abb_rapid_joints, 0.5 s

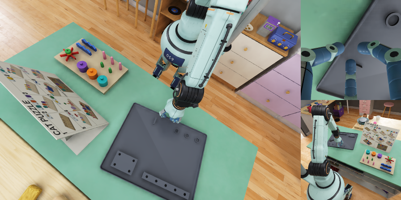R joints -23 34 109 -6 29 14, 416 184 60, 1 0 -100, 97 24 1, 24, tips 0 -20 146, 18 10 146, -18 10 147. Torso joints 274. Base. Camera 697 154 688, -41 -13 -90, -57 81 14
MoveAbsJ [-22.6,34.1,109.5,-6.4,28.9,13.8], vmax, fine, tool0;
g_MoveTo 24.5;
Set_thumb [0.0,-20.1,146.4];
Set_index [17.7,9.9,146.3];
Set_middle [-17.7,9.9,146.7];
Set_torso [273.8];
Set_base [0.0,0.0,0.0];

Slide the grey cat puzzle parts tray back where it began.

MoveAbsJ [-18.8,20.7,112.5,-4.1,39.2,7.7], vmax, fine, tool0;
g_MoveTo 74.2;
Set_thumb [0.0,-45.2,146.4];
Set_index [39.4,22.3,146.3];
Set_middle [-39.4,22.4,146.7];
